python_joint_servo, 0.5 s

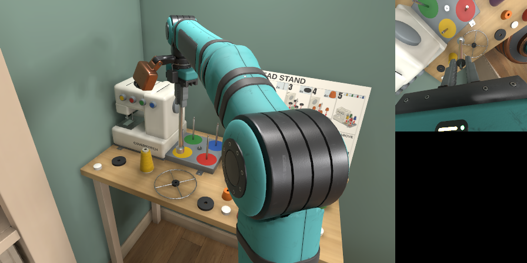R joints 51 11 77 1 92 -114, 504 -553 288, 1 1 -100, -89 46 0, 19. Base. Camera 164 133 632, 32 -80 -51, -92 -39 4
arm.servo_j([0.898, 0.194, 1.349, 0.009, 1.597, -1.989])
arm.gripper.move(0.019)
base.move(0.000, 0.000, 0.000)

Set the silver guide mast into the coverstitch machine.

arm.servo_j([1.013, 0.336, 1.161, 0.005, 1.644, -2.460])
arm.gripper.move(0.000)
